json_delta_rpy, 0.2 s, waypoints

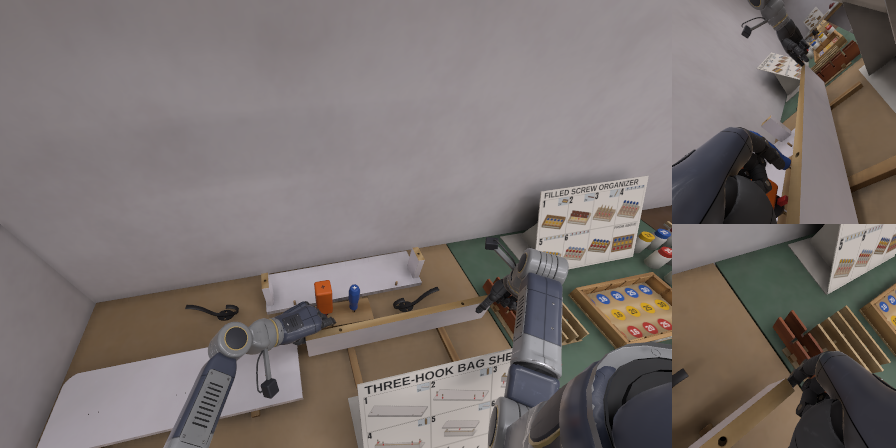R 410 -490 1011, -4 39 -92, 40 -84 -38, 47, tips 15 6 124, 15 92 125, 6 43 75, -10 40 66, -21 39 60. L 427 -37 1007, 24 -33 -91, -21 90 -38, 49, tips 14 -1 124, 15 -85 125, 6 -44 74, -10 -40 66, -21 -39 60. Base. Camera 113 -18 1706, 69 -14 -71, -20 -98 0

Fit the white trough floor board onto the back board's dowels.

{"right": {"position": {"x": 0.2, "y": 5.4, "z": -0.4}, "rotation": {"roll": 0.8, "pitch": 0.1, "yaw": 0.7}, "grip": 0.33, "thumb": {"thumb_x": -0.1, "thumb_y": 0.0, "thumb_z": 0.0}, "index": {"index_x": 3.5, "index_y": -21.6, "index_z": 0.0}, "middle": {"middle_x": 0.0, "middle_y": -0.2, "middle_z": -0.5}, "ring": {"ring_x": -0.1, "ring_y": -0.2, "ring_z": -0.5}, "little": {"little_x": -0.2, "little_y": 0.0, "little_z": -0.3}}, "left": {"position": {"x": -2.5, "y": -4.9, "z": 1.3}, "rotation": {"roll": -0.7, "pitch": 0.2, "yaw": -0.2}, "grip": 0.35, "thumb": {"thumb_x": 5.5, "thumb_y": -24.5, "thumb_z": -1.0}, "index": {"index_x": 0.0, "index_y": -0.2, "index_z": 0.0}, "middle": {"middle_x": 0.0, "middle_y": 0.0, "middle_z": 0.1}, "little": {"little_x": 0.2, "little_y": 0.0, "little_z": 0.1}}, "base": {"forward": 0.0, "left": -0.1, "turn_left": 0.0}}
